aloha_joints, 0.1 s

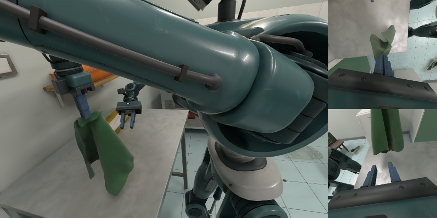R joints 78 73 -105 113 146 -40 -92, 375 -168 996, 4 87 -50, 100 -3 1, 32. L joints 118 15 -104 93 117 -82 -53, 426 11 1150, 0 -1 -100, -81 59 -1, 2. Torso joints 473. Base. Camera 177 409 1330, 4 -91 -42, -99 0 -10
[2.063, 0.267, -1.822, 1.631, 2.037, -1.439, -0.930, 0.02, 1.365, 1.283, -1.840, 1.973, 2.552, -0.704, -1.608, 0.29, 0.473, 0.000, 0.000, 0.000]

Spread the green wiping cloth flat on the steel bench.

[2.107, 0.276, -1.839, 1.643, 2.075, -1.435, -0.817, 0.01, 1.367, 1.284, -1.840, 1.975, 2.550, -0.704, -1.606, 0.29, 0.472, 0.000, 0.000, 0.000]
